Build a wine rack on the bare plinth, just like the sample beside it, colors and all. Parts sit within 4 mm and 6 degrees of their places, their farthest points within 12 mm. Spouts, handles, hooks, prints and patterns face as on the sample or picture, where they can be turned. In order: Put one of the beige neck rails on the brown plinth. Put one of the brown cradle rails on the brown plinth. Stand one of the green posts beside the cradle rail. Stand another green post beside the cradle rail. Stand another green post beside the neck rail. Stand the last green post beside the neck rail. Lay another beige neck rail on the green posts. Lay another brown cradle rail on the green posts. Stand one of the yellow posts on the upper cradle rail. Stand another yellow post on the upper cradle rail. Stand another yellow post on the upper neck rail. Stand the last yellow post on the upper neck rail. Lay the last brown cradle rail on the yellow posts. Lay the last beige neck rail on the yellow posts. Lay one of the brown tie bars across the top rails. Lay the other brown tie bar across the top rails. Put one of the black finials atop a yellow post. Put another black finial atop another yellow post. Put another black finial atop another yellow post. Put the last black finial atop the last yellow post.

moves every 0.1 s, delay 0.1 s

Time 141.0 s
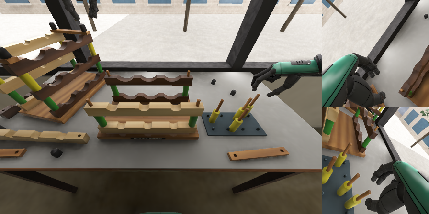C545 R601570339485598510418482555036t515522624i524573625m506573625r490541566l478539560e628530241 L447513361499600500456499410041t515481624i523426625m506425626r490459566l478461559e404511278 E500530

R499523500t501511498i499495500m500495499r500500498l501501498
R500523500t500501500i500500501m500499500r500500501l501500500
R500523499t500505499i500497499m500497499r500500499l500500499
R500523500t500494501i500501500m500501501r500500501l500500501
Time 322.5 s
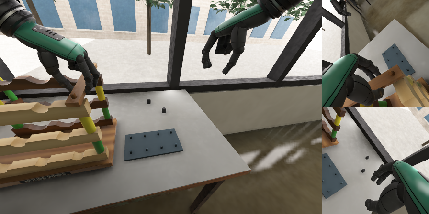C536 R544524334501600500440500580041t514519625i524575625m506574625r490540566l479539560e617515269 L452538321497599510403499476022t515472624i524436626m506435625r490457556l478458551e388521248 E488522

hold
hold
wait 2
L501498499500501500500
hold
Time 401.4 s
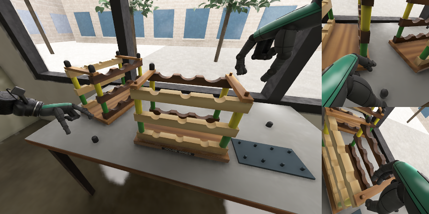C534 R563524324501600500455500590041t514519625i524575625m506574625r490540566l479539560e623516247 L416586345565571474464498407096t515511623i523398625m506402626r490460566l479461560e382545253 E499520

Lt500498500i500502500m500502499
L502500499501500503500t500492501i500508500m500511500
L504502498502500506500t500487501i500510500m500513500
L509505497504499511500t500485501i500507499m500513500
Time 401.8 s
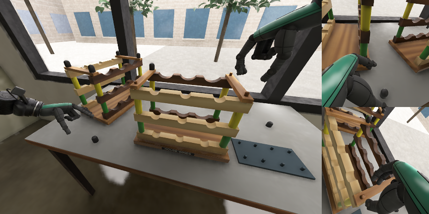C534 R563524324501600500455500590041t514519625i524575625m506574625r490540566l479539560e623516247 L417586345563573475464498407088t515506624i523404626m506403625r490460566l479461560e381544252 E499520

L513509495506499516500t500487500i500508499m500512500
L516511494508499522500t500488500i500511500m500512500
L517512493509499526500t500487500i500512500m500512500
L517511494510499528500t500489500i500512500m500505500
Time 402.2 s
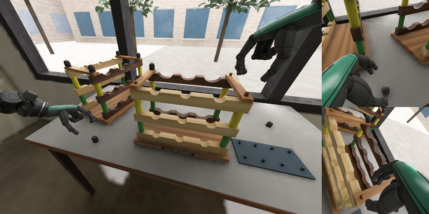C534 R563524324501600500455500590041t514519625i524575625m506574625r490540566l479539560e623516247 L421591344543588483466498406057t515489624i523416625m506419625r490460566l479461560e379542246 E499520

L515510494510499528500t500497500i500505500m500505500
L512509496509499525500t500498500i500504500
L509508497507499521500m500502500
L506507499505499513500t500493499i500504499m500503499r500500498l500499498
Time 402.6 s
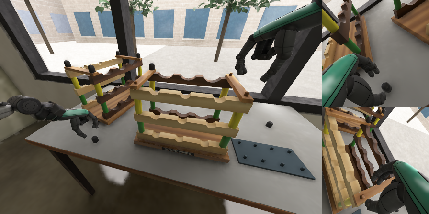C534 R563524324501600500455500590041t514519625i524575625m506574625r490540566l479539560e623516247 L425595342512599494468499405044t515483625i523424625m506425625r490460566l479461560e378540244 E499520

L503507499503500507500t500499500i500501500m500501500r500500499l500499500
L501505499r500500501
L500502500500500501500t500502500r500500501l500500501
hold
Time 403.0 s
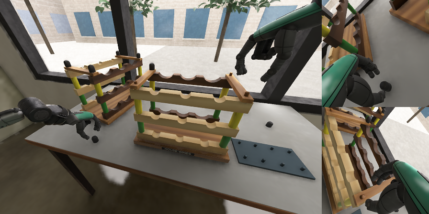C534 R563524324501600500455500590041t514519625i524575625m506574625r490540566l479539560e623516247 L426598342499600499468499405039t515480624i523426625m506426625r490460566l479460560e378541245 E499520

hold
hold
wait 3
L500504499t500497500i500503500m500502500
L500509499i500502500m500501500
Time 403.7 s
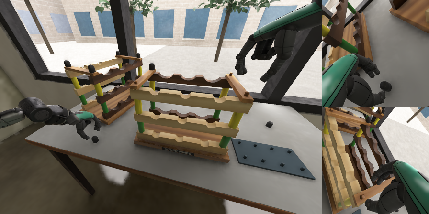C534 R563524324501600500455500590041t514519625i524575625m506574625r490540566l479539560e623516247 L426598342499600499468499405040t515481624i523426625m506426625r490460566l479460560e378541245 E499520

L500516499t500492499i500504499m500503499r500500498l500500498
L500519500t499500500i500501500m501500500r500499500l500501500
L500518500t500496500i500503500m500502500r500500499l500500499e501500503
L500513500t500502501i500500501m500501501r500500501l500500501
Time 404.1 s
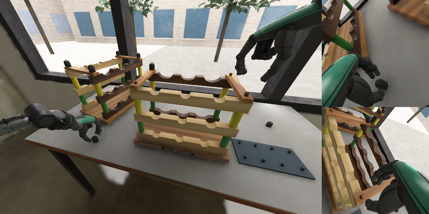C534 R563524324501600500455500590041t514519625i524575625m506574625r490540566l479539560e623516247 L426605342499600499468499405032t515476624i523430625m507428625r490460565l478461559e378542246 E499520

L500506500t500497500i500501500m500501500
Lt500502500i500499500
hold
hold
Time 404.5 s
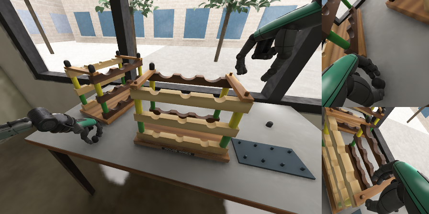C534 R563524324501600500455500590041t514519625i524575625m506574625r490540566l479539560e623516247 L426607342499600499468499405032t515476624i523430625m506429625r490460566l478461560e378542246 E499520

Lt500497500i500503500m500502500
Lt500495500i500505500m500504500
Li500505500
Lt500496500i500505500m500504500
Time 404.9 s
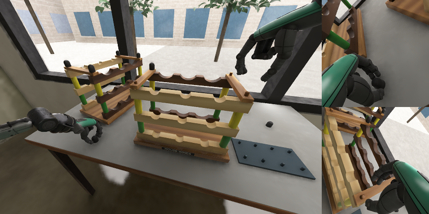C534 R563524324501600500455500590041t514519625i524575625m506574625r490540566l479539560e623516247 L426607342499600499468499405026t515473624i523433626m506432625r490460566l478461560e378542246 E499520

Lt500496500i500505500m500504500
Lt500496500i500506500m500504500
Lt500499500i500501500m500499500
Lt501494498i500503499m500502499r500500499l501500499
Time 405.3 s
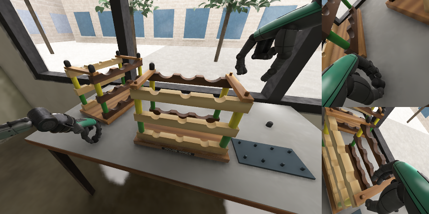C534 R563524324501600500455500590041t514519625i524575625m506574625r490540566l479539560e623516247 L426607342499600499468499405021t515472625i524437626m506435625r490460566l478461560e378542246 E499520

Lt501487496i499505498m500505498r500500497l501500497
Lt502484495i499508497m499507497
Lt501486496r500500497l501500497
Lt501486496i499509497m500507498r500500497
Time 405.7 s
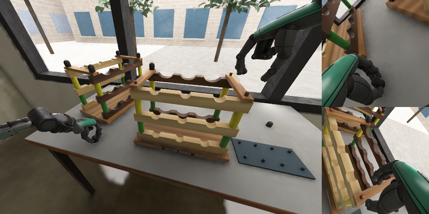C534 R563524324501600500455500590041t514519625i524575625m506574625r490540566l479539560e623516247 L426607342499600499468499405018t515469624i524438625m506436625r490460563l479461557e378542246 E499520

Lm500507498r500500497l500500498
Lt501485496r500500497l500500498
L500499500
L501494500r500499497l500499498
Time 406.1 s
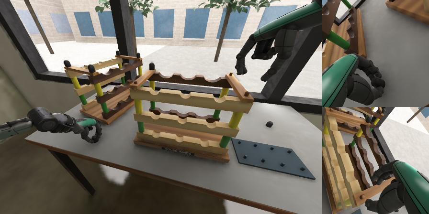C534 R563524324501600500455500590041t514519625i524575625m506574625r490540566l479539560e623516247 L426607342499600499468499405018t515469624i524438625m506436625r490460560l479461554e378542246 E499520

L503486500
L509472500
L515461500r499499498l500499498
L522450500
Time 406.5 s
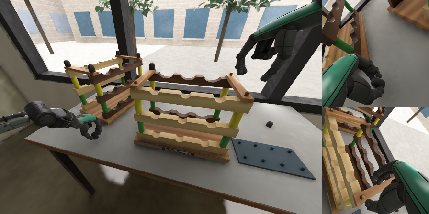C535 R563524324501600500455500590041t514519625i524575625m506574625r490540566l479539560e623516247 L429599342499600499469499405018t515469624i524438625m506436625r490459557l479460552e378541246 E499520

L526443501
L528440501t502485496r500498499l500499500
L528440501e509483519
L528440501e512480522
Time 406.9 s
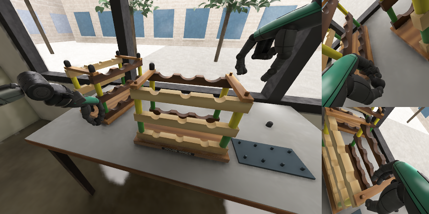C534 R563524324501600500455500590041t514519625i524575625m506574625r490540566l479539560e623516247 L439577342499600499469499405017t515469624i525438625m506436625r490458556l478458551e380537250 E499520

L528440501e514480523
L529441501e516478523
L530441501
L532442501
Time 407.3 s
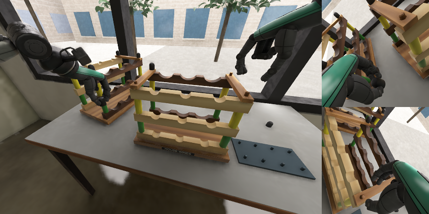C534 R563524324501600500455500590041t514519625i524575625m506574625r490540566l479539560e623516247 L450552343499600499469499405017t515469624i525438625m506436625r490457556l478458551e386529259 E499520

L535445501
L541450502
L546457502e535472524
L548476502e533479521
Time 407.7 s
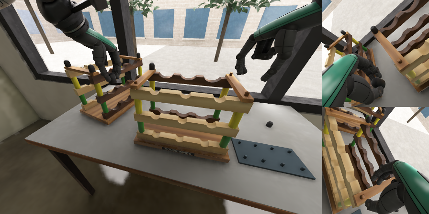C534 R563524324501600500455500590041t514519625i524575625m506574625r490540566l479539560e623516247 L466531343499600499469499405017t515469624i525438625m506436625r490457556l478458551e396518270 E499520

L545494501e528486517
L531507501
L516509501
L505508500
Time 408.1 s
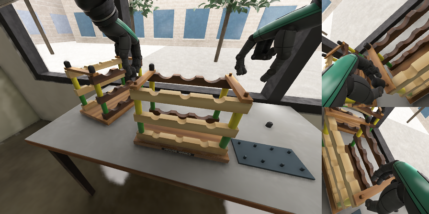C534 R563525325501600500455500590041t514519625i524575625m506574625r490540566l479539560e622516247 L482529344499600499469499405017t515469624i525438625m506436625r490457556l478458551e408513277 E499520

hold
L500500500
hold
hold
hold
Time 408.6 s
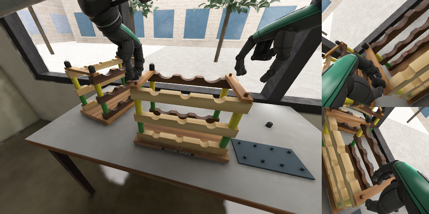C534 R563525325501600500455500590041t514519625i524575625m506574625r490540566l479539560e623516247 L482530344499600499469499405017t515469624i525438625m506436625r490457556l478458551e408513277 E499520

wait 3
L499501500501500501500
L499503500
L500506500
L500507500
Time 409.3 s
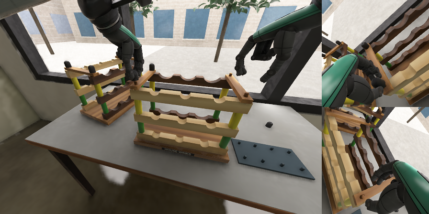C534 R563525325501600500455500590041t514519625i524575625m506574625r490540566l479539560e623516247 L482531344498600500469500405017t515469624i525438625m506436625r490457556l478458551e408513277 E499520

L500507499
L500505499
hold
hold
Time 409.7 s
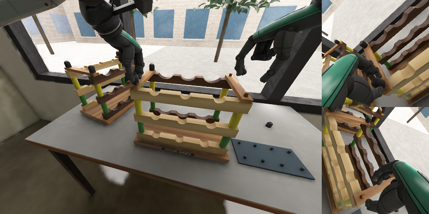C534 R563525325501600500455500590041t514519625i524575625m506574625r490540566l479539560e623516247 L482533344499600500469500405017t515469624i525438625m506436625r490457556l478458551e407515277 E499520

L500501500i497509497
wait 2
L499502499501500501500
L499504497503500501500
L499506497
L499509498
